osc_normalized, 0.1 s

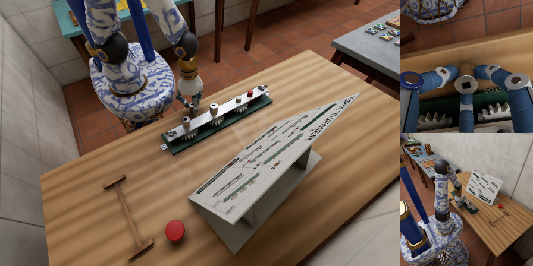R 304 175 871, 0 0 -100, 67 74 0, 26, tips 0 -22 147, 17 10 148, -18 10 147. Base. Camera 773 -45 1423, -51 26 -82, 52 85 -5

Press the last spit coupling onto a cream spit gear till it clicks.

[0.000, 0.000, 0.000, 0.000, 0.000, 0.000, 0.88, 0.000, 0.019, -0.004, -0.029, -0.013, -0.007, 0.021, -0.009, -0.005, 0.000, 0.000, 0.000]
